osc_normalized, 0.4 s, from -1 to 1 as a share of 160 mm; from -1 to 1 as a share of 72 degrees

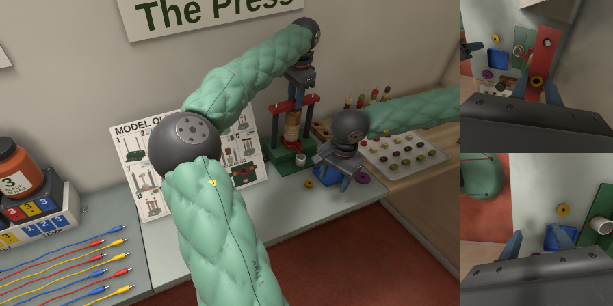R 646 -161 68, 0 0 -100, 95 31 0, 60. L 872 -151 221, 0 0 -100, 100 0 0, 32. Base. Camera 238 300 725, 69 -24 -69, -38 -92 -6

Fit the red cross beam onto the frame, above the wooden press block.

[0.003, -0.001, -0.003, 0.000, 0.000, 0.000, 0.28, -0.004, -0.001, -0.005, 0.001, 0.002, 0.000, 0.15, 0.000, 0.000, 0.000]
